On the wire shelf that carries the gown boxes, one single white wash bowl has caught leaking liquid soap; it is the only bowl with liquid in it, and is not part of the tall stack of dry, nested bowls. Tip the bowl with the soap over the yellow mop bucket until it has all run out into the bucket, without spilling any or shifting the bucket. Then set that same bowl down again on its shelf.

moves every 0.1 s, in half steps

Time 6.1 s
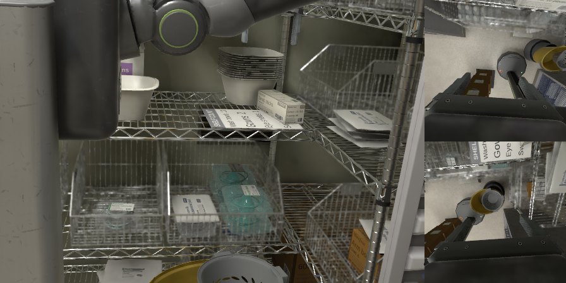C518 R537532540500600500599500515110e568486473 L341532493500600500599500515110e321443431

R500498494 L499500498
R499500496
R498506501503500503500e505510503
R493514511507500506500e510532509 L497500495
R490524522510502509500e509546513
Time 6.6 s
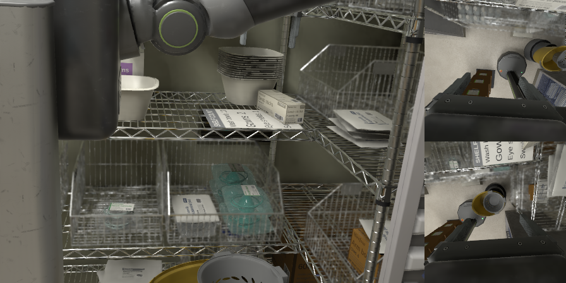C518 R536534542497600503599503515110e568488474 L341532493500600500599500515110e321443431

R484534533513502514500
R475542543517504516500
R467546551520504519500
R457548557523504524500
R448546561524504527500
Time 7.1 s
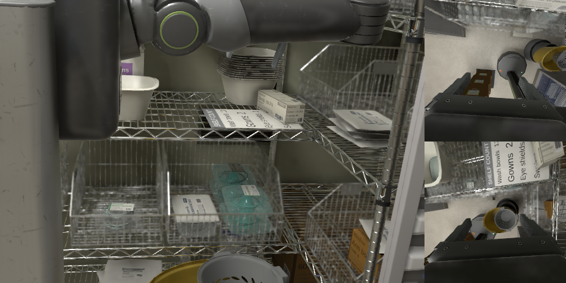C518 R528547557478595521597519513110e571510481 L341532493500600500599500515110e321443431

R439544561522506526500
R429540563522506528500
R425534562521506530500
R424526557520506528500
R424518549518506527500
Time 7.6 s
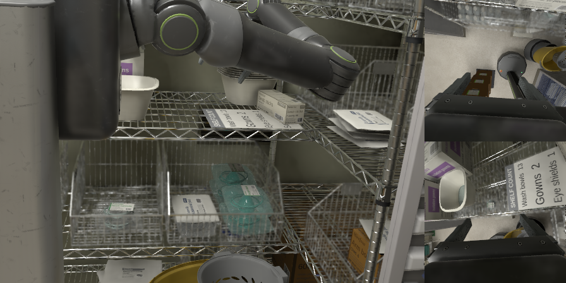C518 R508557575456580540590542514110e564539491 L341532493500600500599500515110e321443431

R428512540517506525500
R438508532514506520500
R449504524510504517500
R463500517507502512500
R479500509504502507500
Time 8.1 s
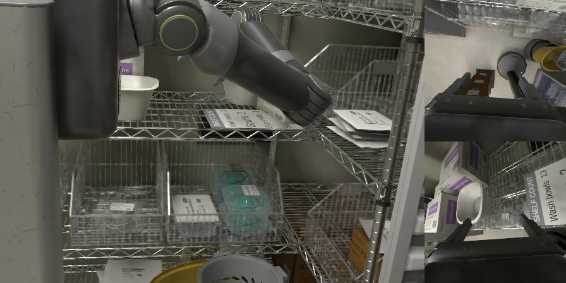C518 R494559583445568549582555515110e554555497 L341532493500600500599500515110e320443431

R491498502
L499498496
hold
hold
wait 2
R499498496
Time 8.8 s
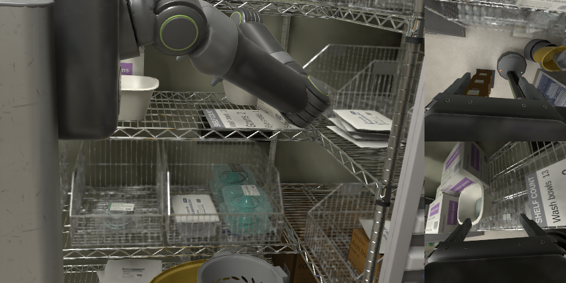C518 R493559583445567550582556515110e553556498 L341532493500600500599500515110e320444431

R500498494
hold
hold
hold
R492500500502500500460
R482502506503500503460
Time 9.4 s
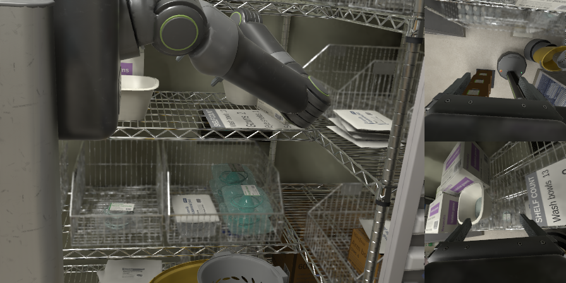C518 R493559583445567550582556515110e553556497 L341532493500600500599500515110e320444431

R470506513505502503460
R456510520507504504500
R442514527505506503460
R435516529501510502460
R440516526498510501466
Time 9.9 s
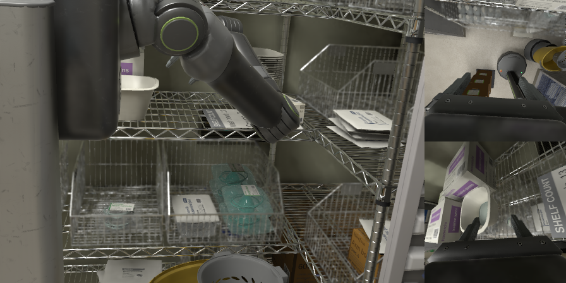C518 R480563590446563555580558513063e537569505 L341532493500600500599500515110e321443431

R452512521496510499500
R470508513496508499500
R484504504498504500500
R494500500498502500500
hold
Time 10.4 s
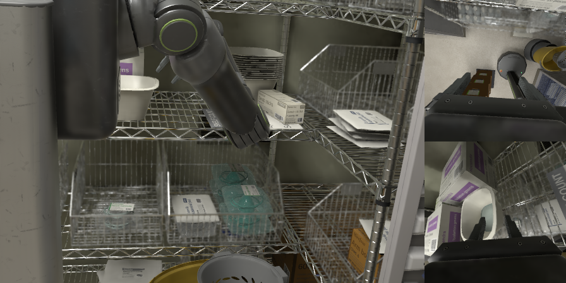C518 R472566594449565556581558507044e525574510 L341532493500600500599500515110e320444431

hold
hold
R495504503
R487512509
R477522519501500496500
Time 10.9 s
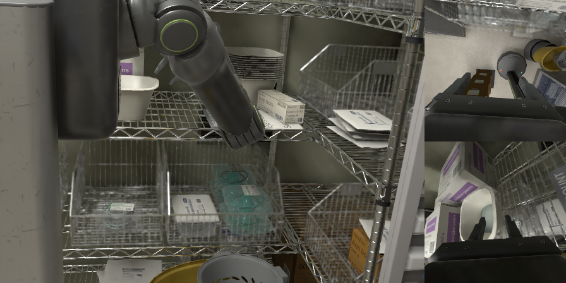C518 R470568595449565556582557507044e523575511 L341532493500600500599500515110e320444431

R468532527502498490500
R464544536501498486500
R463550540502500484500
R469542533
R480530522501500496500
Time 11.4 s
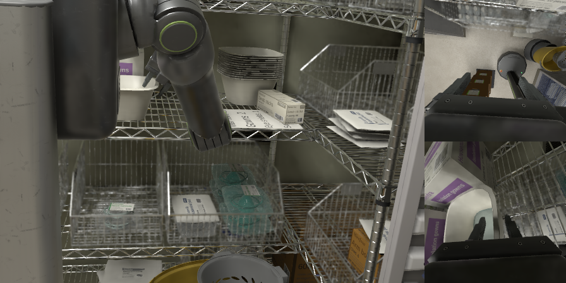C518 R461580606456570556587548508044e505579515 L340532493500600500599500515110e320444431

R491518512
R497508505
R500502502
hold
hold
R501498496500500500460
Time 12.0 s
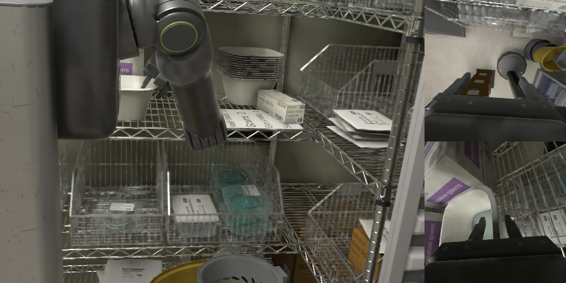C518 R460582607456570556587548509044e502580515 L341532493500600500599500515110e320444431

R501498496500500500460
R502500499500502500460
R502500499500502500462
R501498496500500500500
hold
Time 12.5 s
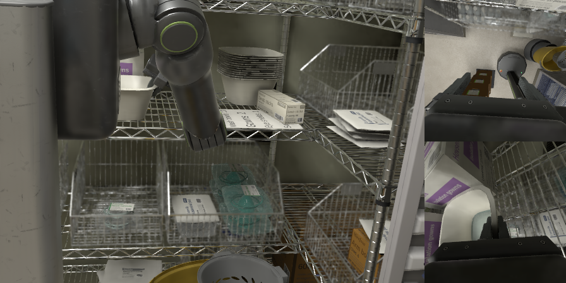C518 R460582607457570557587548508011e502580515 L341532493500600500599500515110e320444431

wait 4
R502498499
hold
hold
hold
R502494499
R503488497
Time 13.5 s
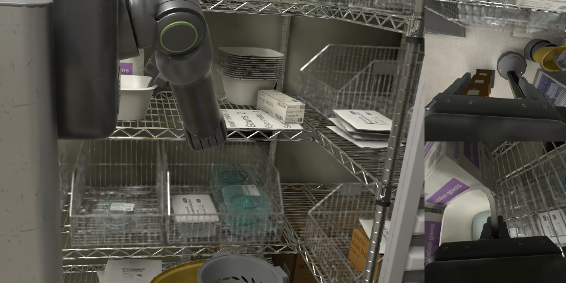C518 R460581607457570557588547508011e502579515 L341532493500600500599500515110e320444430

R501478496
R500470494
R500474484
R502484476
R503492478
